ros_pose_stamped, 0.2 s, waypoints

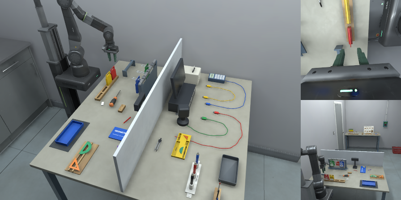R 350 68 175, 0 0 -100, -100 -2 0, 36. Base. Camera 1281 -1401 1162, -30 71 -64, 93 36 -4
pose: {position: {x: 0.3502, y: 0.0677, z: 0.1753}, orientation: {x: 0.714, y: -0.700, z: -0.002, w: 0.000}}
gripper: {position: 0.0364}
base: {forward: 0.0000, left: 0.0000, turn_left: 0.000}

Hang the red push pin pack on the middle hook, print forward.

pose: {position: {x: 0.3494, y: 0.0664, z: 0.1533}, orientation: {x: 0.714, y: -0.700, z: -0.002, w: 0.001}}
base: {forward: 0.0000, left: 0.0001, turn_left: 0.000}
